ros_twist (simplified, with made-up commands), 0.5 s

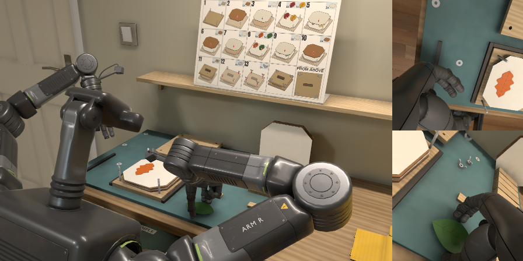R 455 -127 28, 0 0 -100, 100 0 0, 60, tips 15 9 125, 24 85 126, 6 84 125, -10 40 66, -22 39 59. L 526 245 149, -51 -72 -46, -35 -32 88, 37, tips 14 -21 124, 24 -73 125, 6 -73 125, -10 -41 66, -21 -39 59. Base. Camera -238 -512 578, 80 46 -39, 49 -87 -1

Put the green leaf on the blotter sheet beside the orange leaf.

right_twist: {linear: {x: 0.000, y: 0.000, z: 0.000}, angular: {x: 0.00, y: 0.00, z: 0.00}}
right_gripper: {position: 0.047}
right_thumb: {thumb_x: 0.000, thumb_y: 0.014, thumb_z: 0.000}
right_index: {index_x: 0.000, index_y: -0.013, index_z: 0.000}
right_middle: {middle_x: 0.000, middle_y: -0.015, middle_z: 0.000}
right_ring: {ring_x: 0.000, ring_y: 0.000, ring_z: 0.000}
right_little: {little_x: 0.000, little_y: 0.000, little_z: 0.000}
left_twist: {linear: {x: 0.000, y: 0.000, z: 0.000}, angular: {x: 0.00, y: 0.00, z: 0.00}}
left_gripper: {position: 0.036}
left_thumb: {thumb_x: 0.000, thumb_y: 0.000, thumb_z: 0.000}
left_index: {index_x: 0.000, index_y: 0.000, index_z: 0.000}
left_middle: {middle_x: 0.000, middle_y: 0.000, middle_z: 0.000}
left_ring: {ring_x: 0.000, ring_y: 0.000, ring_z: 0.000}
left_little: {little_x: 0.000, little_y: 0.000, little_z: 0.000}
cmd_vel: {linear: {x: 0.000, y: 0.000}, angular: {z: 0.000}}
